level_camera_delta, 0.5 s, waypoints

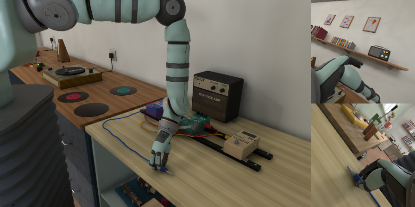R 17 461 584, 0 100 -1, -62 0 -79, 8, tips 13 29 105, 18 50 106, 3 49 106. L -580 57 1098, 98 14 14, 7 41 -91, 81, tips 13 10 103, 18 -89 104, 3 -89 105. Camera 1234, 0 39 92, 100 0 0

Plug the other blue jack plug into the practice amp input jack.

R502475502502496501492t501517494i499488496m501492497 L503500501500500500500
